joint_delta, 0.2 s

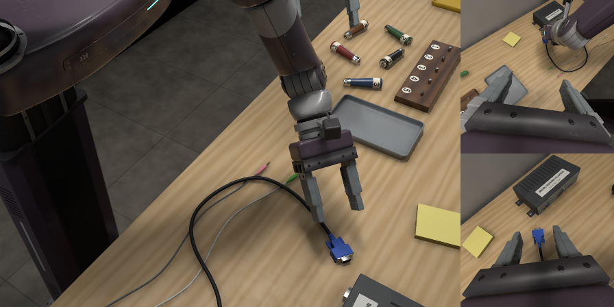R joints -44 77 18 59 110 -50 145, 511 25 92, 54 -48 -69, -67 -74 0, 60. L joints 45 34 20 118 75 45 5, 373 289 257, 42 -54 -73, -83 -56 -6, 94. Torso joints 927. Camera 587 -505 733, -32 62 -71, 89 46 0

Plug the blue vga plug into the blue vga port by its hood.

R512571478437492492487500 L500500500500500500500500
